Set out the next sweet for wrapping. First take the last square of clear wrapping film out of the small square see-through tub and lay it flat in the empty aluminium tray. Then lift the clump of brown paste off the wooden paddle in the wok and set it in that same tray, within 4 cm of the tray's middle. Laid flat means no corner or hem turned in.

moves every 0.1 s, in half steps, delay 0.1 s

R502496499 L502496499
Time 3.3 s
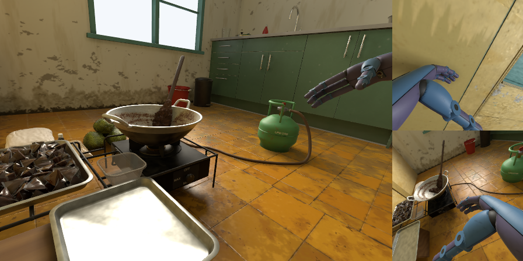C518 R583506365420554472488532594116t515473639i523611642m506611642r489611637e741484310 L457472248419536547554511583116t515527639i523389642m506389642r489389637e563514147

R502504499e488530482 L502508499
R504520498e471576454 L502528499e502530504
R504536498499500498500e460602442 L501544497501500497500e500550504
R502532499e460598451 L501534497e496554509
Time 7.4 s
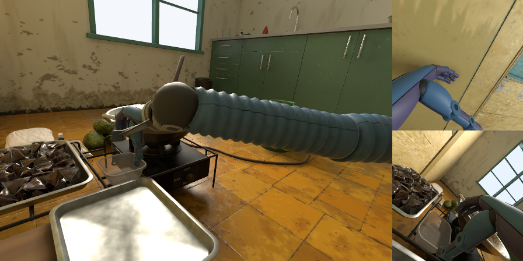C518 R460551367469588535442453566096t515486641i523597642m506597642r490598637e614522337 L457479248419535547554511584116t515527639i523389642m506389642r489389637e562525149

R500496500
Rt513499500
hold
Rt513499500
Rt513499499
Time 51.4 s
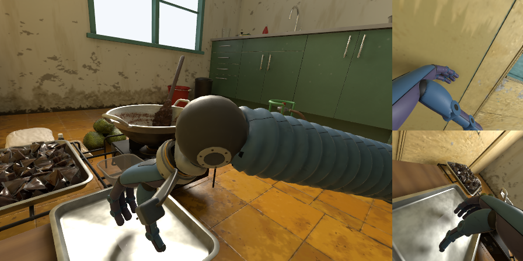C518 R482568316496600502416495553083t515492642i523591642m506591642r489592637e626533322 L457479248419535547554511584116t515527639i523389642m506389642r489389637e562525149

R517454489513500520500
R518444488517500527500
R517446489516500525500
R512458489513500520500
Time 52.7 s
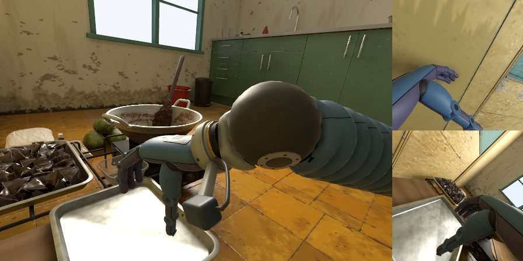C518 R485552319474595518419468550090t515488644i523594642m506594642r489594637e637533324 L457479248419535547554511583116t515527639i523389642m506389642r489389637e562525149

R487456589510496497500
R485450599512496496500e482458569
R486450601511496494500e483454570
R487452598512496496500e485454565
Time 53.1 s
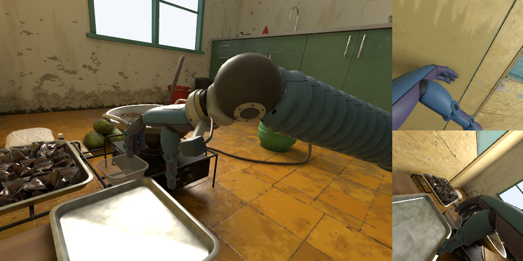C518 R482543339477594525417467545090t515488644i523594642m506594642r489594637e634524338 L457479248419535547554511584116t515527639i523389642m506389642r489389637e562525149

R487452598512496496500e486456562
R487452598512496496500e487454559
R487450598512496496500e486452555
R485450599512496496500e485450553
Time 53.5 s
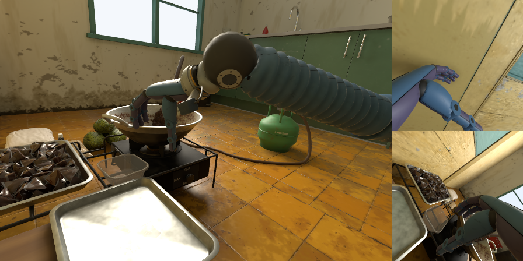C518 R479534361479592532414467539090t515488644i523594642m506594642r489594637e631514351 L457479248419535547554511584116t515527639i523389642m506389642r489389637e562525149

R485452599512496496500e486452551
R487460598512496496500e487454548
R488464600512496496500e487454543
R486470601511496494500e482454539
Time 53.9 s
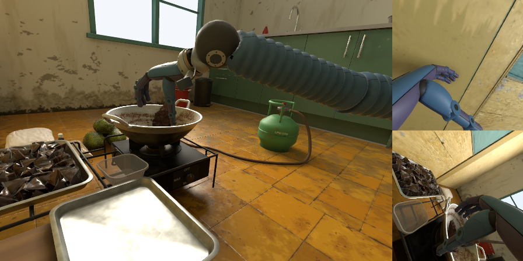C518 R476526382481590539412467534090t515488644i523594642m506594642r489594637e629503362 L457479248419536547554511584116t515527639i523389642m506389642r489389637e562525149

R484480602511498492500e475454534
R482490603509498488500
R483498604509496486500
R482504605508496485500
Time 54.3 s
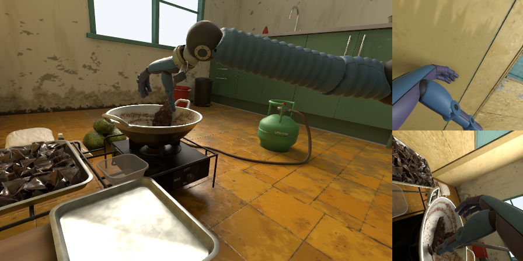C518 R472525405488589545409472530090t515488644i523594642m506594642r489595637e623493369 L457479248419535547554511584116t515527639i523389642m506389642r489389637e562525149

R483508607510496485500
R482510605510496485500
R483512604509498486500
R482512605509498486500
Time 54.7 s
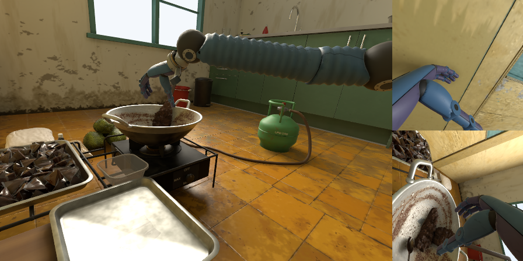C518 R468528428497586550405481526090t515488644i523594642m506594642r489595637e613486372 L457479248419535547554511584116t515527639i523389642m506389642r489389637e562525149

R482512603509496486500
R484516597509496486500
R487524586509496486500
R491538564
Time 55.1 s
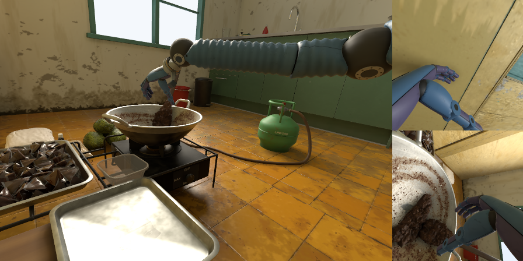C518 R465533450505583555403491523090t515488644i523594642m506594642r489595637e599480371 L457479248419535547554511584116t515527639i523389642m506389642r489389637e562525149

R498546542
R502544524
R502530512
R499512503
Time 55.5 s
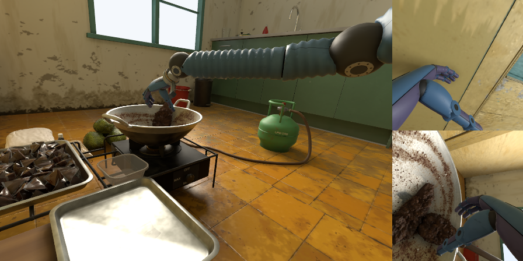C518 R465542457505583555403491522090t515488644i523594642m506594642r489595637e593481368 L457479248419536547554511584116t515527639i523389642m506389642r489389637e562525149

R500500500502500499500
hold
hold
hold
hold
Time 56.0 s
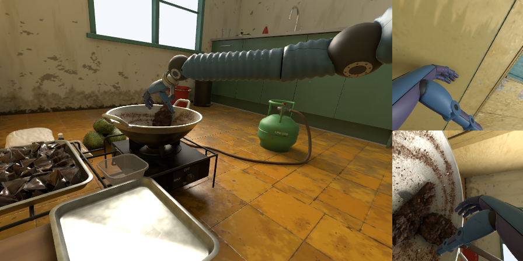C518 R465543457506583556403492522090t515488644i523594642m506594642r489595637e593481367 L457479248419535547554511584116t515527639i523389642m506389642r489389637e562525149

R501512502
R499532510
R498552517
R498558522
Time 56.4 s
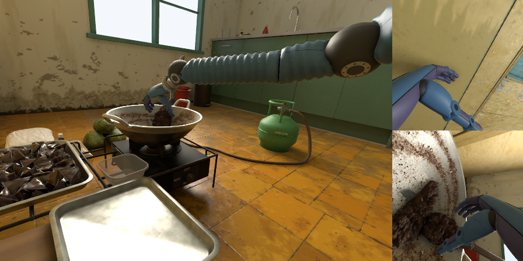C518 R464550459506583556403492522090t515488644i523594642m506594642r489595637e587481364 L457479248419536547554511584116t515527639i523389642m506389642r489389637e562525149

R501546520
R502526517
R505512513501500502500
R504506507
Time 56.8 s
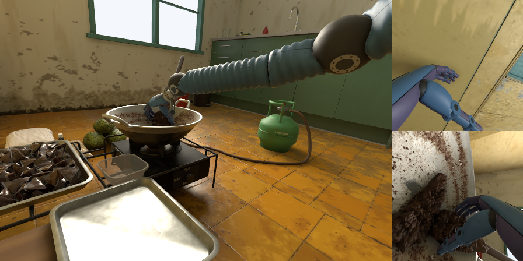C518 R464559464505583556403491522090t515488644i523594642m506594642r489595637e578479360 L457479248419535547554511584116t515527639i523389642m506389642r489389637e562525149

R505502502
R504494498
hold
hold
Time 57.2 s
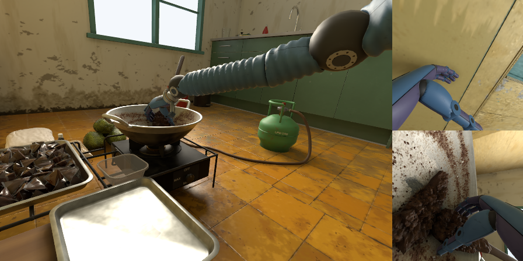C518 R464560464505583556403491522091t515488644i523594642m506594642r489595637e577478359 L457479248419535547554511584116t515527639i523389642m506389642r489389637e562525149

hold
hold
R506490494
hold
hold
